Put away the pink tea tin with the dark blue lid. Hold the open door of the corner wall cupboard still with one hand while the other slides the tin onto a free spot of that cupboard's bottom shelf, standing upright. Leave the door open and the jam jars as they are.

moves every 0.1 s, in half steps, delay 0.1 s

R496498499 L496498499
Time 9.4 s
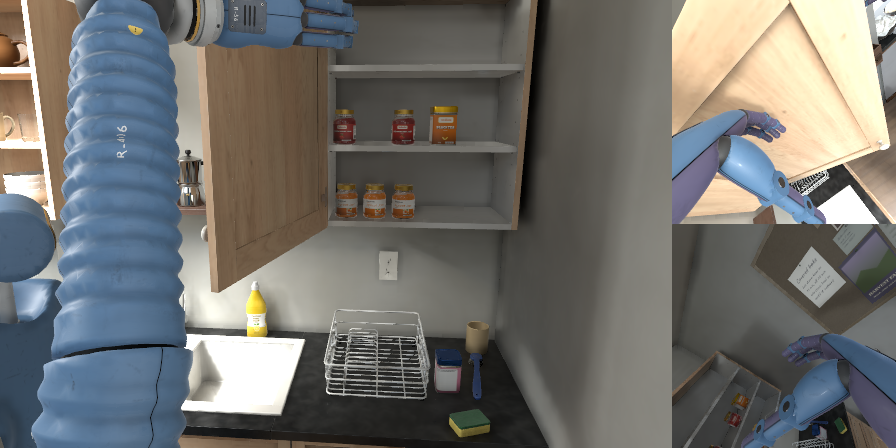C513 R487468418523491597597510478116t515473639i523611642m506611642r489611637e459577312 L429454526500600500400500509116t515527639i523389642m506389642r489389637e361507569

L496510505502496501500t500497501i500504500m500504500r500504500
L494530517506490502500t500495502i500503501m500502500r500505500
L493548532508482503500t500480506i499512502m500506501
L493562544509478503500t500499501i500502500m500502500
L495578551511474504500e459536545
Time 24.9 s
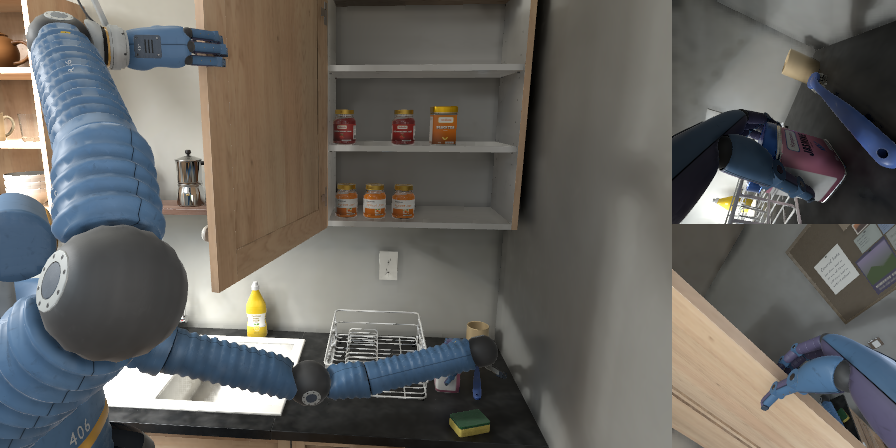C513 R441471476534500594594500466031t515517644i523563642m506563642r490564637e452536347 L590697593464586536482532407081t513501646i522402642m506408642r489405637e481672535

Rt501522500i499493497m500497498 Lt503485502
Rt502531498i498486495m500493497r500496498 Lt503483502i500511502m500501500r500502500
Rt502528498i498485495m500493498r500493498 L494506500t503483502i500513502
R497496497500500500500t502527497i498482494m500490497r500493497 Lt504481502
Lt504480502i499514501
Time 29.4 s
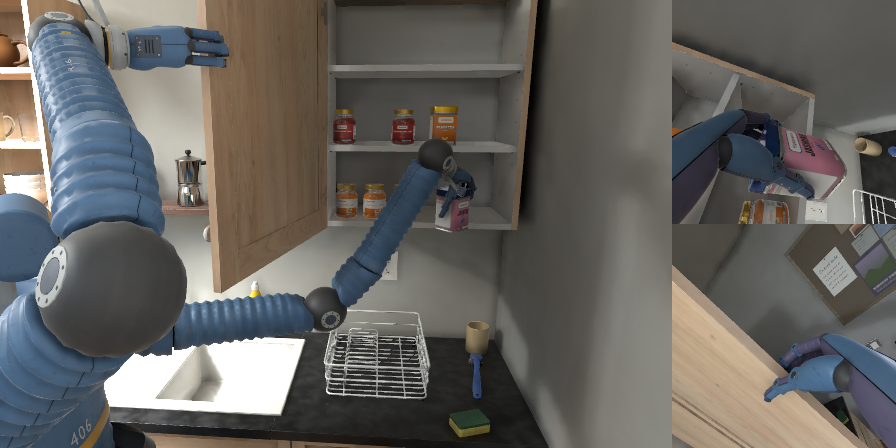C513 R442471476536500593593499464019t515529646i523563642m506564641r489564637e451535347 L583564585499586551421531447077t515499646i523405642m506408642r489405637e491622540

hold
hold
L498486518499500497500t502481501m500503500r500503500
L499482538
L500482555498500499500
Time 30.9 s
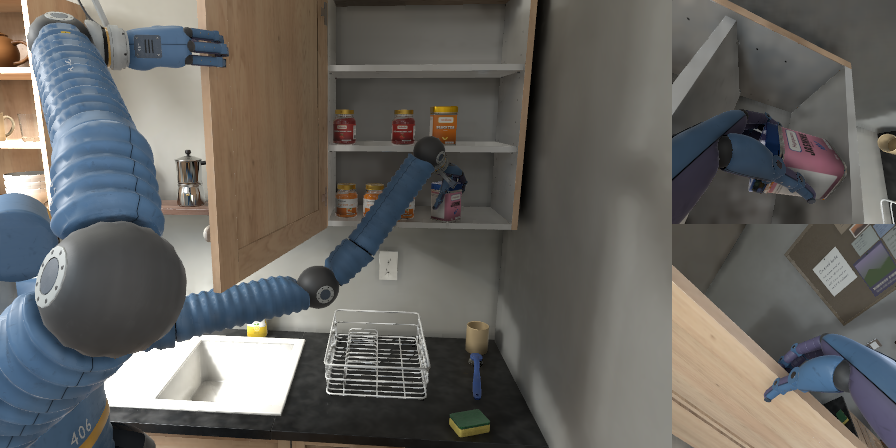C513 R442471476536500593593499464020t515529646i523563642m506564641r489564637e451535346 L586565621500587550421530446081t515502645i523404642m506408642r489405638e486612554

L498498525
L498498512
hold
Ri498484495r501495499
hold
L496500499t502484503i499509501m500502500r500503500
Lt501495501i500503500m500501500r500501500
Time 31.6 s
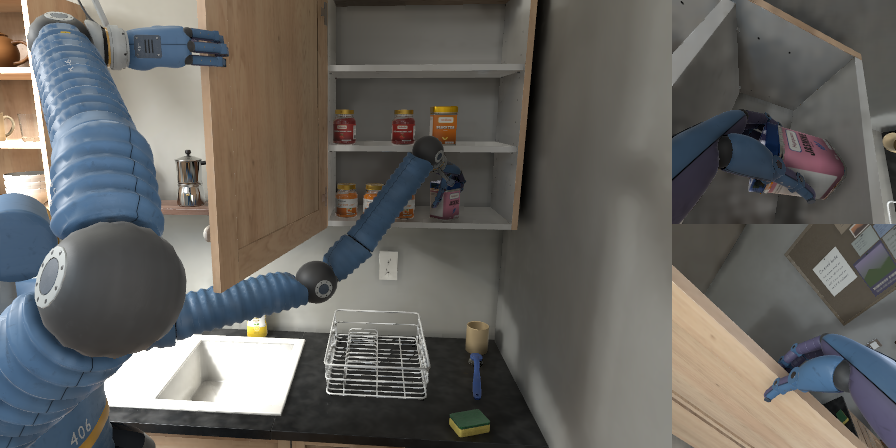C513 R442471476536500593593499464020t515529646i523563642m506564642r490564638e451536346 L587565626500587549421530447081t515501645i523404642m506407642r489405638e485609556

L498498499t500501500i500499500m500499500r500499500
L497498501t500503500
L497496501t500501498m500499500r500499500
Li500500501m500498500r500498500
L494492498t500503498i500498500m500496500r500497500
L494492498t500507498i500495500m500492500r500493500
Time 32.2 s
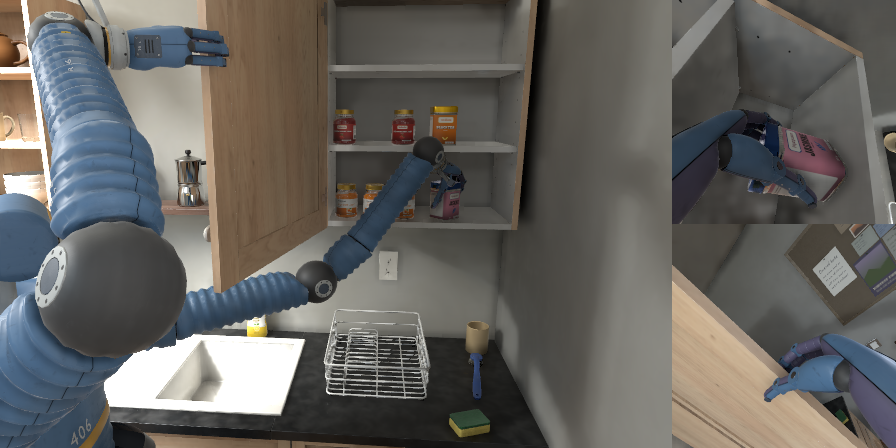C513 R442471476536500593593499464019t515529646i523563642m506564642r490564638e451536346 L587565627500587550421531447090t515508643i523400642m506406642r489403638e485609556

L496492499t500514497i500495501m500492500r500492500
L496492499t500511496r500496500
L497492497t500506498i500501500
L505494487t500500501i500503500r500501500
L516494474
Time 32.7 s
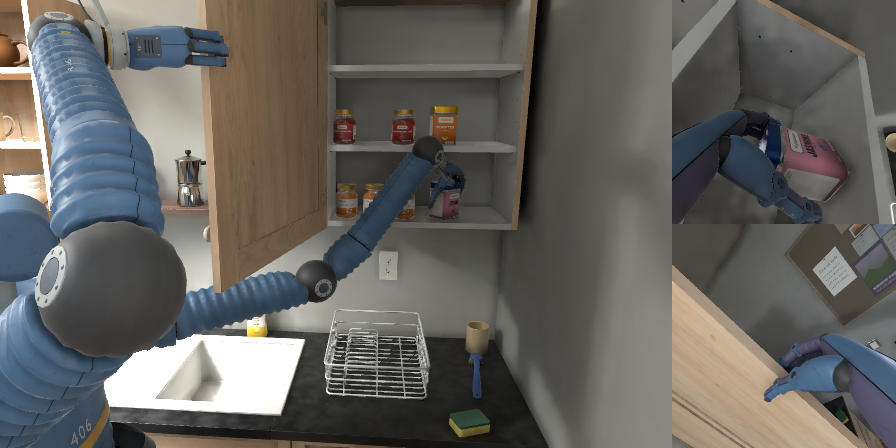C513 R442471476536500593593499464019t515529646i523563642m506564642r490564638e451536346 L587564627500587550421531447109t515520640i523394642m506397642r489395638e485608556

L527492459t501500501i500501500
L535490444
L538490429
L534492415
Rm499491498 L516490402
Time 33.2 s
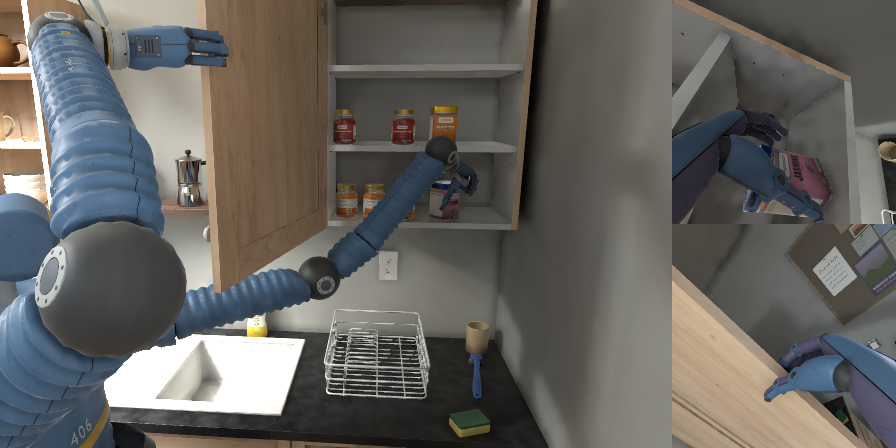C513 R442471476536500593593499464019t515529646i523563642m506564642r490564638e451536346 L595563615500587550421531447108t515520641i523397642m506397642r489396638e488604549

L497490395
L487490398
L487492404
L489492418
L492494433
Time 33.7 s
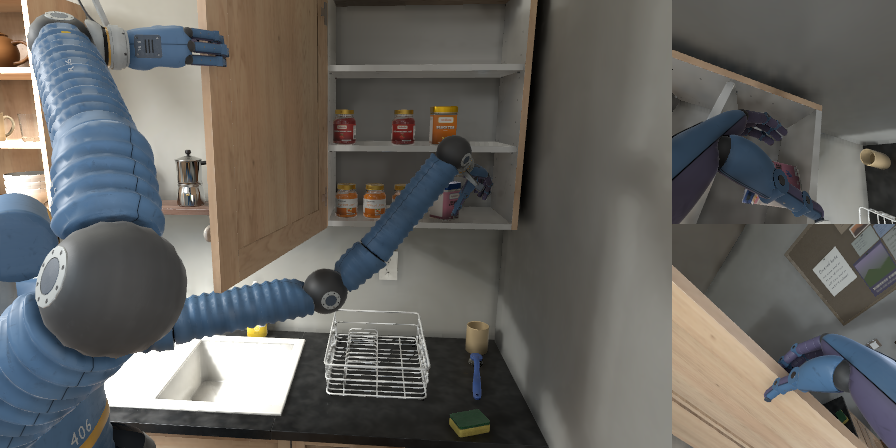C513 R442471476536500593593499464019t515529646i523563642m505564642r490564638e451535347 L597562589501586550421532447108t515520641i523397642m506397642r489396638e492609538

L492494463e503500491
Re508510496
L496496501
R494496498
hold
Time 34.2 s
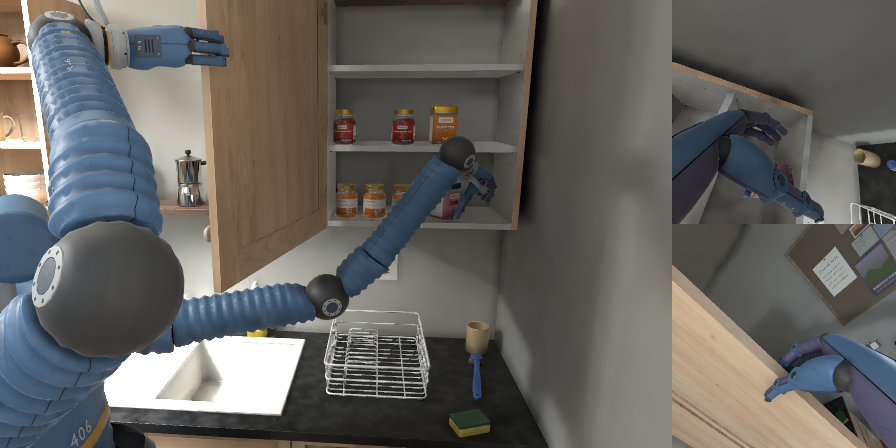C513 R442471476536500593593499464019t514529646i523563642m505564642r490564638e450535346 L596562581500586550421531447108t515520641i523397642m506397642r489396638e493611535

L497496497
Rt501512499i499492498m500495499r500497499
R495498496t499500500i500500501m500499500r500500501
R494498494t500499500i500501500m500501500r500501500
hold
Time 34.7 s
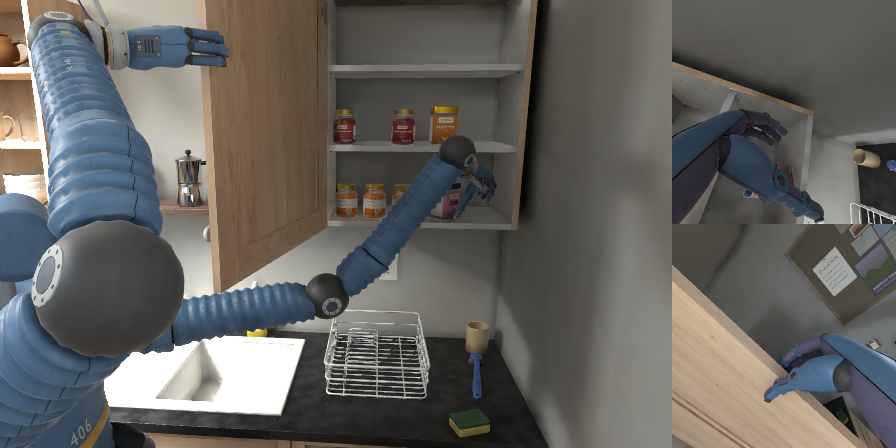C513 R442471476536500593593499464022t514528646i523564643m505564643r490565638e450535346 L596562581500587550421531447108t515520641i523397642m506397642r489396638e493611535

R494496492t500501500i500500499m500501499r500501499
Rt500501500i500501499r500501500
R491496484t500496501i500504500m500505500r500505500
R487498470t500486499i500509500m500509500r500507500
R481498453t501482498i500510500m501510500r500509499
